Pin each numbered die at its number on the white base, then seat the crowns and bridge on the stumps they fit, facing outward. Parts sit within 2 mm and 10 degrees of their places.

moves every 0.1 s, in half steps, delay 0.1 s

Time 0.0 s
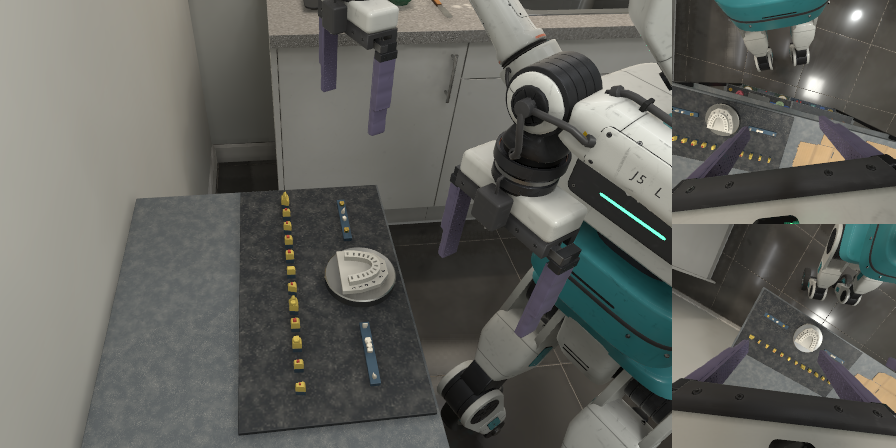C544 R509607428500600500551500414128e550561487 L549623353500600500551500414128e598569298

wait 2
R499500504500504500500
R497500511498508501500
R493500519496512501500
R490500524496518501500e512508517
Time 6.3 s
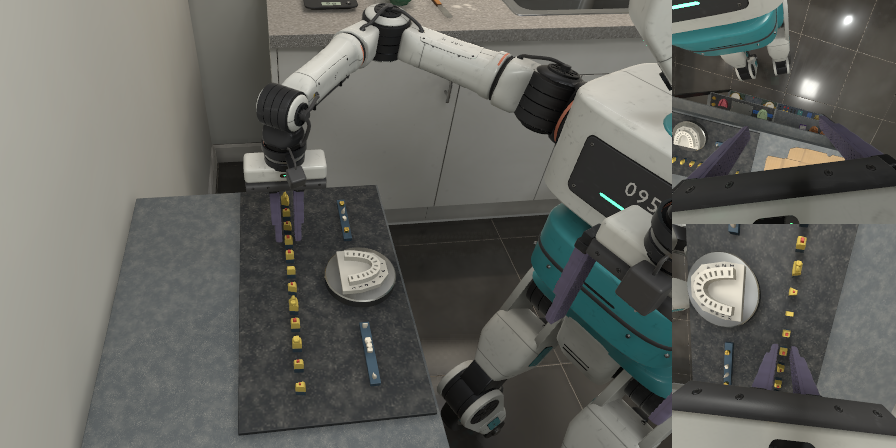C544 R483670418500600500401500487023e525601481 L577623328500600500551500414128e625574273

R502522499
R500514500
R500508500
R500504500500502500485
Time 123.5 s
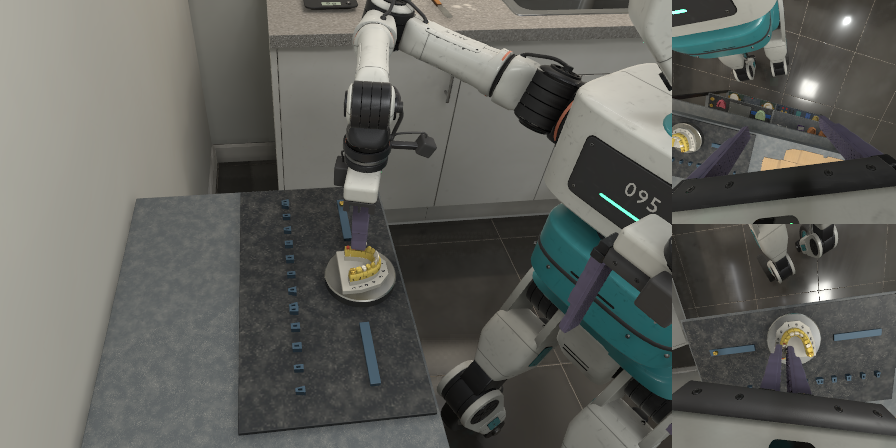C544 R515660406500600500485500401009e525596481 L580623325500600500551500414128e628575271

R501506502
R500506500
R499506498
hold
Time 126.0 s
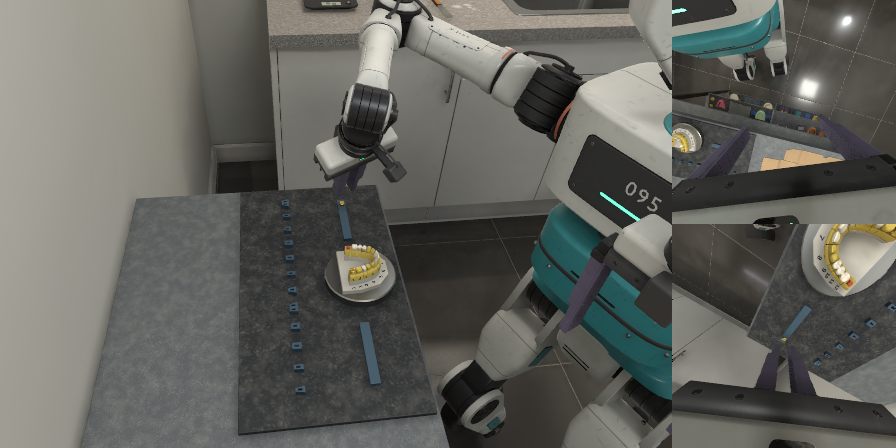C544 R508663447490587549407509465017e529598488 L580623325500600500551500414128e628575271

R497550530516536526500e487508483
R500536513510522518500e486510481
R501520504505510509500e492500488
R500508500e497502497
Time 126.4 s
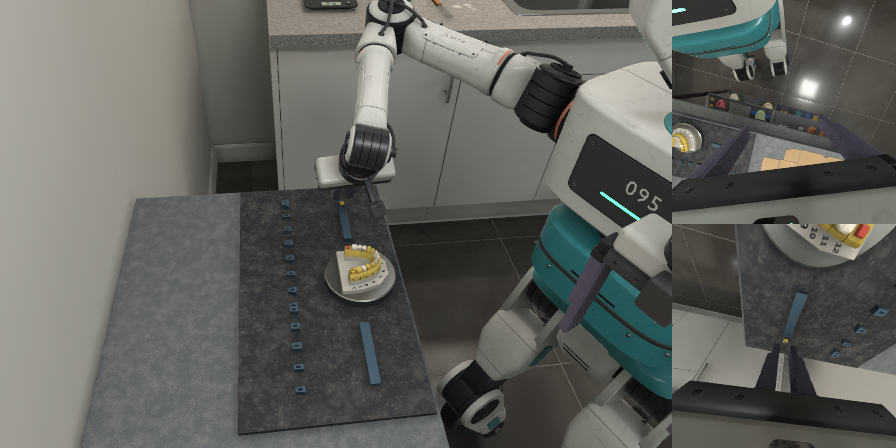C544 R508670450488582556402500480017e527599484 L580623325500600500551500414128e628575271

Re500502500
hold
hold
hold
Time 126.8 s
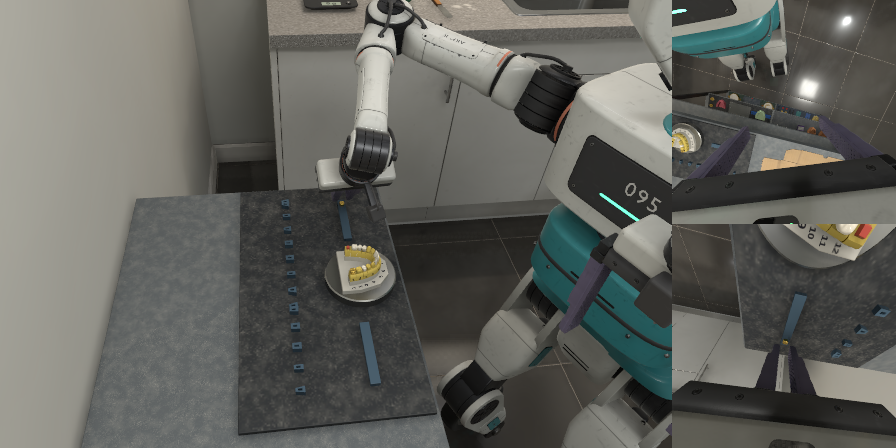C544 R508670450488582556402500480017e527599484 L580623325500600500551500414128e628575271

hold
R501504498500508500500
R501510498500516500500
R499510498
R500508500500504500500
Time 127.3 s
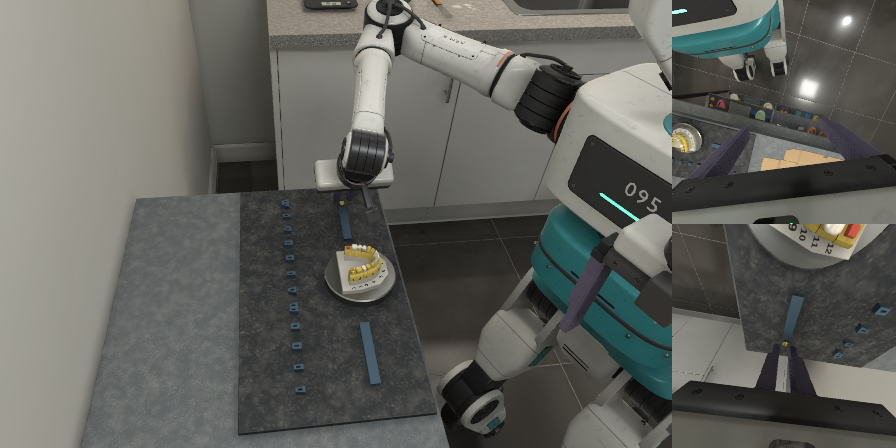C544 R508671449492582557401500487017e526599483 L580623325500600500551500414128e628575271

hold
R500502500500500500483
hold
hold
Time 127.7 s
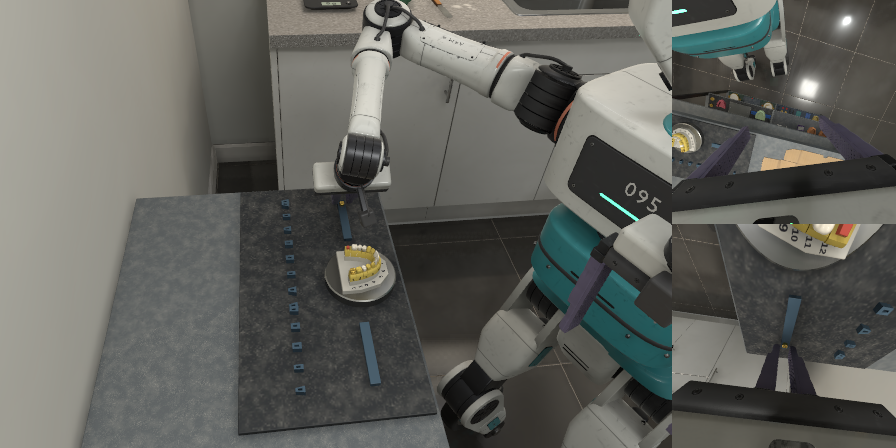C544 R508672449492582557401500487017e526599483 L580623325500600500551500414128e628575271

hold
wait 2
R500498500
R502486499496506501500
R501472498492516502500
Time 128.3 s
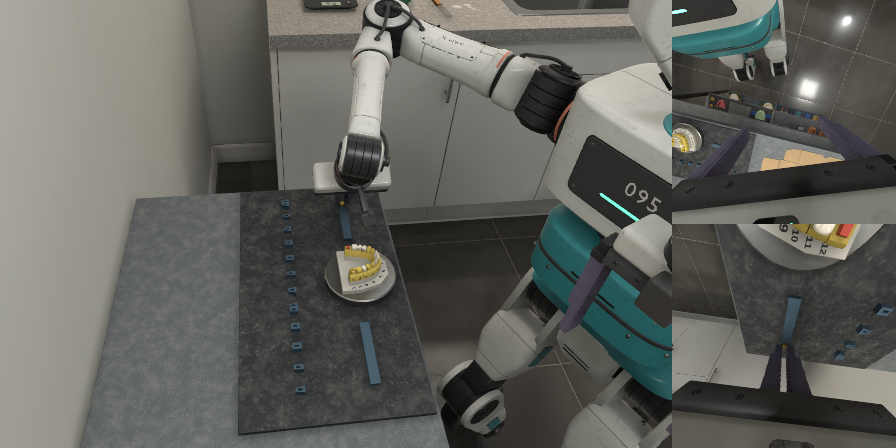C544 R508672449493582557401500488009e526599483 L580623325500600500551500414128e628575271

R503460489487534504500
R506456477483550505500
R507456462483560505500
R508462452484566503500e496472487
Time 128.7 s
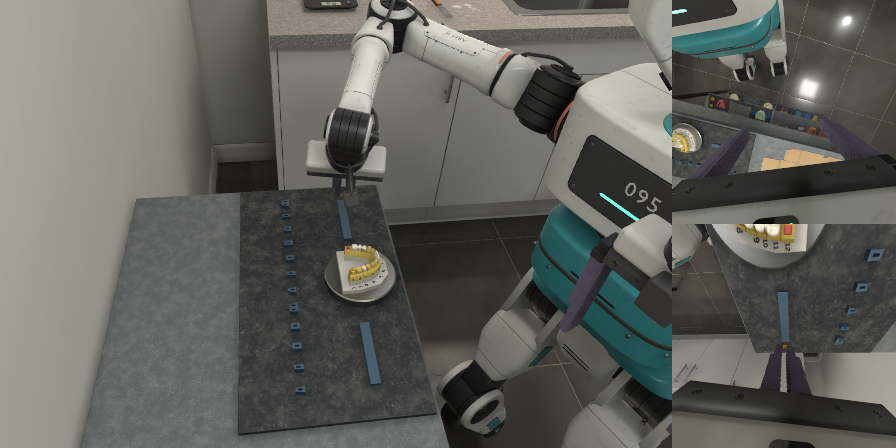C544 R509663445505588547402496518009e527597485 L580623325500600500551500414128e628575271

R507470441486568502500e491470478
R508478435489570499500e488478474
R509488433493570496500e484486469
R508494429496570493500
